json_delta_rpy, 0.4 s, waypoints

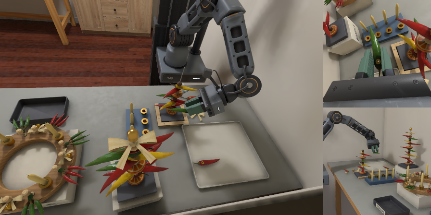R 557 -70 993, -1 -83 -56, -98 11 -14, 18. Base. Camera 854 -263 1392, -59 18 -78, 13 98 13

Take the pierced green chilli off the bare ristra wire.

{"arm": {"position": {"x": 8.2, "y": -23.9, "z": -98.8}, "rotation": {"roll": 8.3, "pitch": 4.2, "yaw": -6.2}, "grip": 0.16}}
